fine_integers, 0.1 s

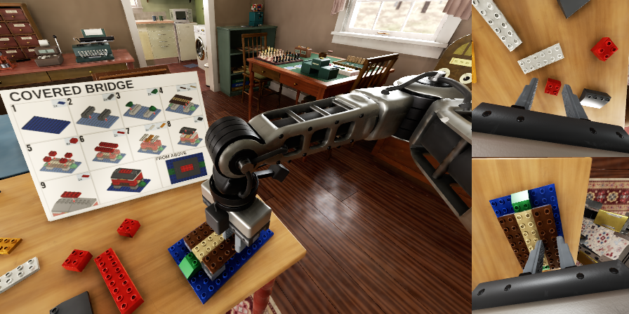R 310 -75 60, -1 1 -100, -89 -45 0, 25. L 286 454 65, 0 -1 -100, -96 27 0, 46. Base. Camera 123 -24 406, 76 -22 -62, -28 -96 0
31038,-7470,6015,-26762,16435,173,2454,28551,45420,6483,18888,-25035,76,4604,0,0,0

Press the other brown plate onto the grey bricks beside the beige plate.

31008,-7354,5536,-26768,16463,140,44,28205,47806,5375,18316,-25558,-5,4604,0,0,3
